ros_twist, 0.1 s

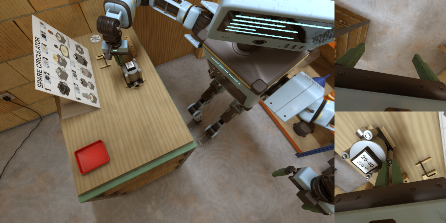R 475 -382 147, 0 0 -100, 85 -53 0, 9. L 307 463 231, 0 0 -100, 0 100 0, 110. Base. Camera 646 216 838, -26 -32 -91, -81 59 3

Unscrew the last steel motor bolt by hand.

right_twist: {linear: {x: 0.003, y: -0.002, z: 0.001}, angular: {x: 0.04, y: -0.01, z: 2.18}}
right_gripper: {position: 0.000}
left_twist: {linear: {x: 0.000, y: 0.000, z: 0.000}, angular: {x: 0.00, y: 0.00, z: 0.00}}
left_gripper: {position: 0.110}
cmd_vel: {linear: {x: 0.000, y: 0.000}, angular: {z: 0.00}}
